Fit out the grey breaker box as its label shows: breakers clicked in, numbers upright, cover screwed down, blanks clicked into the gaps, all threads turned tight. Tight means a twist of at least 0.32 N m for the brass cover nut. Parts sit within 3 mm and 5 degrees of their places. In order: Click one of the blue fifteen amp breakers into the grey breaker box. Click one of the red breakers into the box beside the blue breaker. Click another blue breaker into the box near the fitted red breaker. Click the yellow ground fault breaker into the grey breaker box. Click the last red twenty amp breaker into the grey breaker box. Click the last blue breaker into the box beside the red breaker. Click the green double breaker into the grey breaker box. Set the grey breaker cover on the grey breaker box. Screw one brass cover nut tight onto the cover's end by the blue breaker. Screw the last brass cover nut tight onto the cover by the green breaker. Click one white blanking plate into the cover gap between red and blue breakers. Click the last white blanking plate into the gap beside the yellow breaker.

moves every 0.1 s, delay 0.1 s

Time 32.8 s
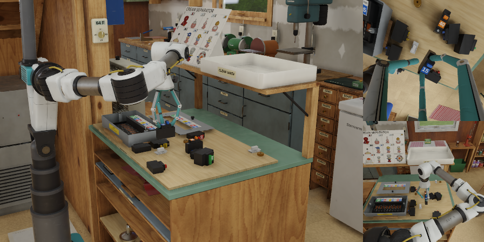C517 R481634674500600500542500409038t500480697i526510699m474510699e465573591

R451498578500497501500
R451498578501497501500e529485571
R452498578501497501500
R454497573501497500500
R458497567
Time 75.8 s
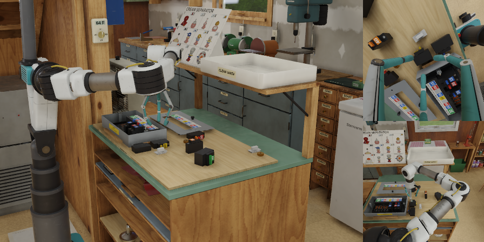C517 R477641696499600501419499559060t500464699i531518699m468518700e474575608

R517525478499541500500
R510533486499527500500
R505533493499515500500
R501524497
hold
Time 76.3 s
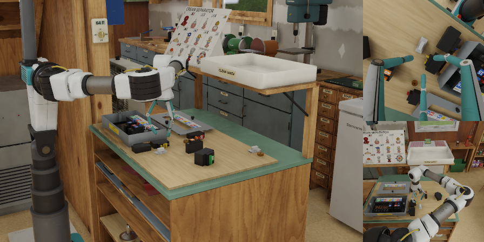C517 R483651689499600500453500588060t500464699i531518699m468518700e471578601

R498505500500501499500
hold
hold
hold
hold
hold
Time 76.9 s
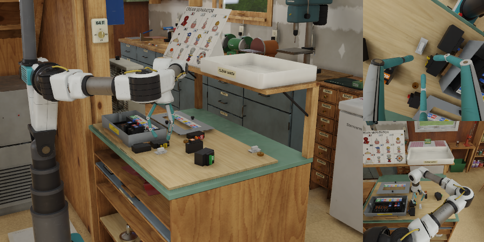C517 R483653689500600500455500589060t500464699i531518699m468518700e471580601

hold
R499498501
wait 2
R499510499
R499521498
R499529498e499510497
R498530500t500502500i499499500m502499500e499509497
R497524503t500503500i495497499m505497499
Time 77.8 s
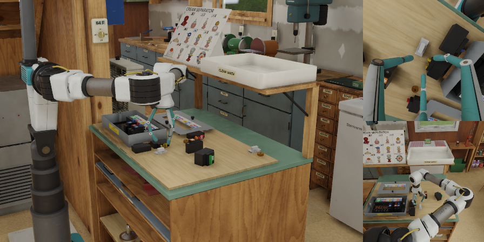C517 R483659688500600500454500589060t500464699i531518699m468518700e471581601

R496517506t500501500i499499500m502499500
R495510507t500503500i497498500m504498500
R495504508t500504499i496497499m505498499
R496501507t500504500i497498500m504498500
Rt500504501i501501501m500501501
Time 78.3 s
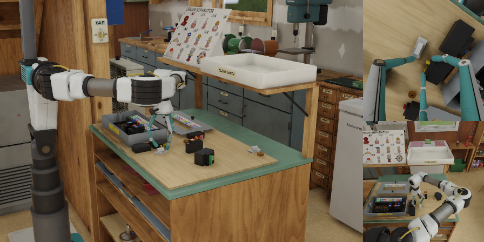C517 R482665690500600500454500589048t500470699i528514699m473514699e472583603

R497499503t500503501
R498499502t500504500m500502500
Ri495498499m505498499
R498498501t500503499i493497498m507496498
R499492500t500503499i493497498m508496498
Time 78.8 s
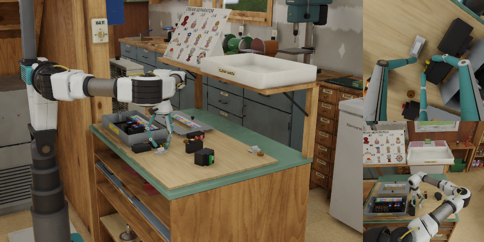C517 R482665691500600500454500589046t500474699i528515700m474515700e472583603

R499485499m507497499
R500478497
R500475497499500500500i493498499
R498478503494500497500
R494484510487500494500
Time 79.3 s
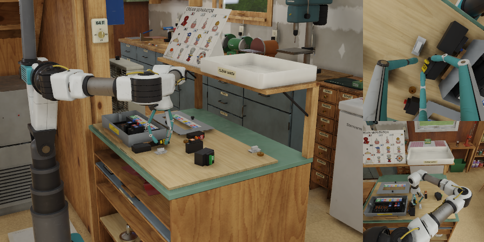C517 R482659690500600499455501589042t500477698i527513699m474513700e472581603

R491489518482500491500e520483556
R489493522481500491500e519483561
R489496520491500495500
R490498518503500501500
R491503514514501506500
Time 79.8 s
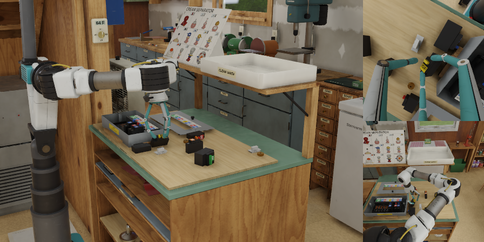C517 R479656696509598483455519587041t500477698i527512699m474511699e478576620

R493505512519500509500
R495505509516500508500
hold
R498503503504500502500
hold
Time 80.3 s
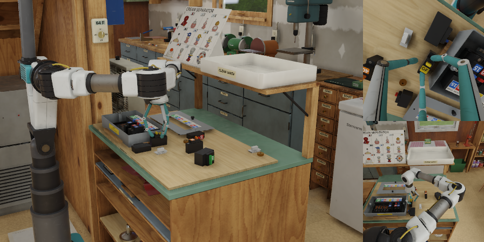C517 R477657700500600500454500589041t500477698i527513699m474511699e476580612

hold
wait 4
R498501500
R498498501t500504499i489496498m511497498
R498489501t500507498i485494496m515495496
R498477501i484494496
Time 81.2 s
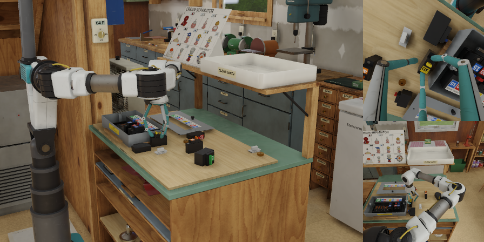C517 R477657701500600500455500589039t500480698i527512699m475511699e476580612

R498460501t500503499m515496496
R498447501i485496497
R498443501
R499448500
R498463500
